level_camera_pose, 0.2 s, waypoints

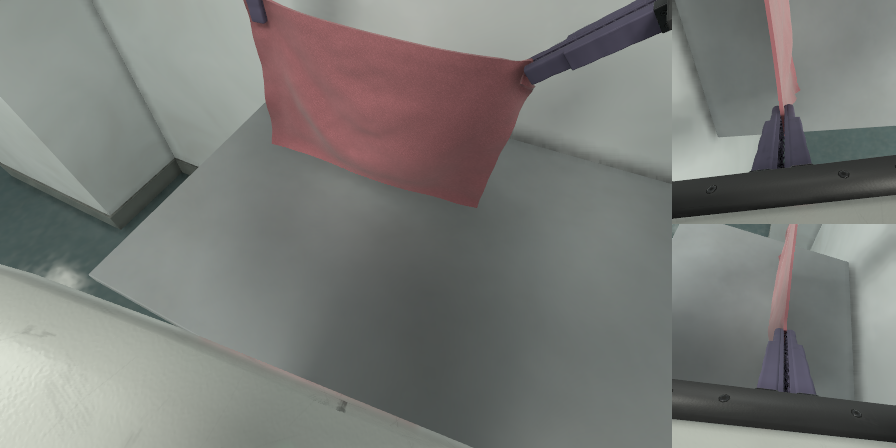R 248 216 389, -56 74 38, 43 -14 89, 3. L -118 224 568, 9 99 11, -43 14 -89, 3. Base. Head 20 54. Camera 721, 0 81 58, 100 0 0
R562554347444574538543486589003 L471556392509599511457514411003 B500500500 E500500

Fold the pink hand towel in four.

R562554348444574539543486589000 L471556393509599511457514411000
